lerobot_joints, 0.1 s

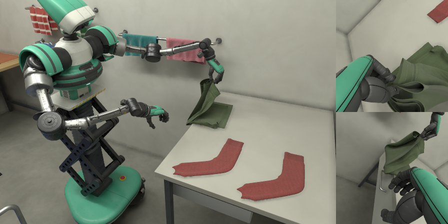R joints 52 34 -62 97 80 -47 -32, 470 35 292, 7 25 -97, 23 94 26, 45, tips 15 17 124, 21 77 125, 4 77 125, -13 77 122, -28 79 109. L joints 67 41 -34 57 50 -82 -1, 628 409 389, -21 1 -98, -98 0 21, 0, tips 16 -40 125, 23 -54 127, 1 -51 125, -13 -47 122, -28 -49 109. Torso joints 292. Base. Camera 1038 -886 976, -42 76 -50, 89 46 -4
{"right_j1.pos": 51.7, "right_j2.pos": 33.9, "right_j3.pos": -62.1, "right_j4.pos": 97.2, "right_j5.pos": 80.0, "right_j6.pos": -47.5, "right_j7.pos": -31.6, "right_grip.pos": 47, "right_thumb_x.pos": 14.8, "right_thumb_y.pos": 17.2, "right_thumb_z.pos": 124.0, "right_index_x.pos": 21.1, "right_index_y.pos": 76.8, "right_index_z.pos": 125.2, "right_middle_x.pos": 4.0, "right_middle_y.pos": 76.9, "right_middle_z.pos": 125.5, "right_ring_x.pos": -12.9, "right_ring_y.pos": 77.4, "right_ring_z.pos": 121.9, "right_little_x.pos": -27.5, "right_little_y.pos": 79.3, "right_little_z.pos": 109.0, "left_j1.pos": 66.9, "left_j2.pos": 40.7, "left_j3.pos": -33.6, "left_j4.pos": 57.3, "left_j5.pos": 50.5, "left_j6.pos": -82.4, "left_j7.pos": -0.5, "left_grip.pos": 0, "left_thumb_x.pos": 15.9, "left_thumb_y.pos": -39.9, "left_thumb_z.pos": 124.9, "left_index_x.pos": 22.7, "left_index_y.pos": -54.5, "left_index_z.pos": 126.9, "left_middle_x.pos": 1.3, "left_middle_y.pos": -51.0, "left_middle_z.pos": 125.1, "left_ring_x.pos": -12.8, "left_ring_y.pos": -46.8, "left_ring_z.pos": 121.9, "left_little_x.pos": -27.7, "left_little_y.pos": -49.3, "left_little_z.pos": 109.3, "t1.pos": 291.9, "forward.pos": 0.0, "left.pos": 0.0, "turn_left.pos": 0.0}

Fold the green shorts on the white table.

{"right_j1.pos": 51.7, "right_j2.pos": 33.9, "right_j3.pos": -62.1, "right_j4.pos": 97.1, "right_j5.pos": 80.1, "right_j6.pos": -47.5, "right_j7.pos": -31.6, "right_grip.pos": 47, "right_thumb_x.pos": 14.9, "right_thumb_y.pos": 16.9, "right_thumb_z.pos": 124.0, "right_index_x.pos": 21.1, "right_index_y.pos": 76.9, "right_index_z.pos": 125.2, "right_middle_x.pos": 4.0, "right_middle_y.pos": 76.9, "right_middle_z.pos": 125.5, "right_ring_x.pos": -12.8, "right_ring_y.pos": 77.6, "right_ring_z.pos": 122.0, "right_little_x.pos": -27.5, "right_little_y.pos": 79.5, "right_little_z.pos": 109.0, "left_j1.pos": 65.9, "left_j2.pos": 41.6, "left_j3.pos": -33.2, "left_j4.pos": 59.0, "left_j5.pos": 50.9, "left_j6.pos": -82.8, "left_j7.pos": 0.0, "left_grip.pos": 0, "left_thumb_x.pos": 22.0, "left_thumb_y.pos": -85.9, "left_thumb_z.pos": 96.3, "left_index_x.pos": 17.2, "left_index_y.pos": -22.8, "left_index_z.pos": 110.6, "left_middle_x.pos": 4.8, "left_middle_y.pos": -39.1, "left_middle_z.pos": 118.5, "left_ring_x.pos": -12.8, "left_ring_y.pos": -46.6, "left_ring_z.pos": 121.9, "left_little_x.pos": -27.8, "left_little_y.pos": -50.0, "left_little_z.pos": 109.3, "t1.pos": 292.0, "forward.pos": 3.6, "left.pos": 0.0, "turn_left.pos": 0.0}
